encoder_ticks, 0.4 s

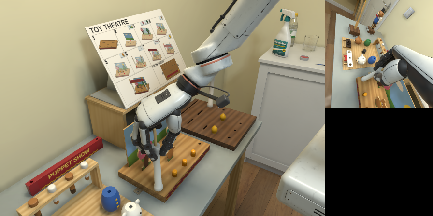R joints -21 14 133 -80 -26 59, 482 265 151, 7 2 -100, 49 87 5, 8, tips 21 50 176, 34 77 178, 9 81 178, -15 61 79, -31 60 72. Torso joints 576. Base. Camera 73 630 610, 62 -60 -50, -70 -71 -2
1814,2207,3562,1133,1755,2721,8,21,50,176,34,77,178,9,81,178,-15,61,79,-31,60,72,576,0,0,2048

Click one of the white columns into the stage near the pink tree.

1815,2221,3561,1161,1754,2690,0,24,79,165,30,62,173,7,68,171,-14,61,79,-31,60,72,575,0,0,2048
